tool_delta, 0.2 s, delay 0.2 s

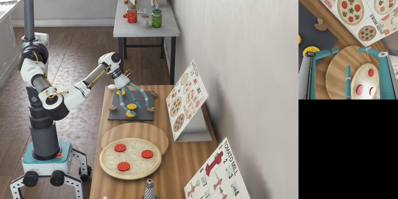R -45 954 1556, 56 80 -21, 11 -32 -94, 75, tips 0 -44 199, 38 22 200, -38 22 199. Base. Camera 1066, 0 50 86, 100 0 0

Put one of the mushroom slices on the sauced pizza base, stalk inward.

R559400499508493494500t500500500i500500500m500500500 B500500500
